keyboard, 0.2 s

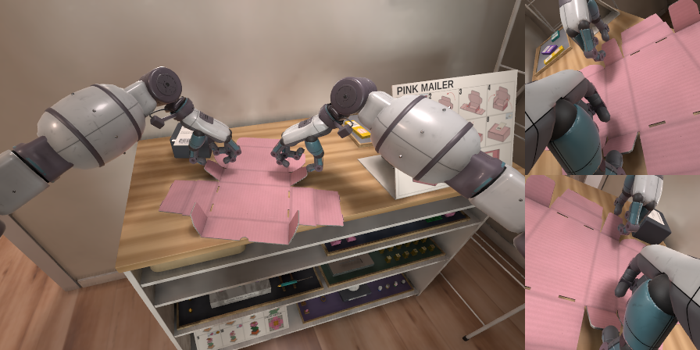R 99 468 573, 3 100 -2, -94 4 35, 30, tips 21 21 135, 25 89 135, 9 54 92. L -138 467 596, -4 100 0, -99 -4 -15, 30, tips 22 -21 135, 25 -89 135, 8 -55 92. Base. Head 0 41. Camera 513, 0 65 76, 100 0 0

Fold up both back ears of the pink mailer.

R> a16 r10 w2 i3 j6 x7 thumb 0 1 0 index 0 -1 0 middle 0 0 -2 L> d16 r10 s2 i1 l6 x7 thumb 0 -1 0 index 0 1 0 middle 0 0 -2
